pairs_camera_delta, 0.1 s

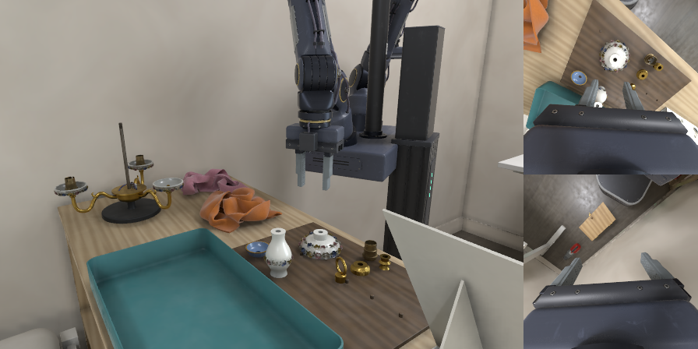R 537 -413 1587, 2 96 29, -100 1 4, 110. L 111 16 799, 2 96 29, 88 12 -46, 45. Base. Camera 430, -2 -96 -29

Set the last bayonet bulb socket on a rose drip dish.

R: position x=+0 y=+0 z=+0 | L: position x=+61 y=+3 z=-13 rotation rx=-0.4 ry=-16.7 rz=-5.1 | base forward=+0 left=+0 turn_left=+0.0
